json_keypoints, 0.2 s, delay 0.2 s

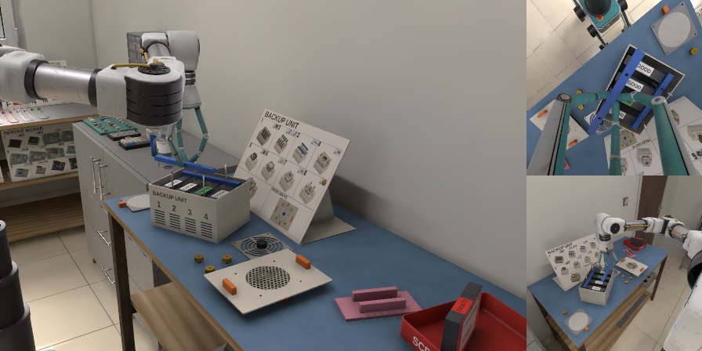R 490 -172 1026, -4 -2 -100, 91 41 -5, 12, tips 0 -17 199, 7 8 197, -7 8 197. Base. Camera -37 -1368 1463, 51 79 -35, 84 -54 1
{"arm": {"points": [495.1, -169.6, 1145.4, 475.7, -179.0, 1026.3, 504.9, -165.7, 1024.8], "thumb": [0.0, -16.6, 198.8], "index": [7.1, 7.6, 197.2], "middle": [-7.1, 7.6, 197.3]}, "base": [0.0, 0.0, 0.000]}

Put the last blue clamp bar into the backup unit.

{"arm": {"points": [505.6, -159.3, 1132.4, 492.2, -166.8, 1012.9, 510.0, -157.6, 1012.1], "thumb": [0.0, -5.3, 195.4], "index": [2.0, 0.9, 194.5], "middle": [-2.0, 0.9, 194.6]}}
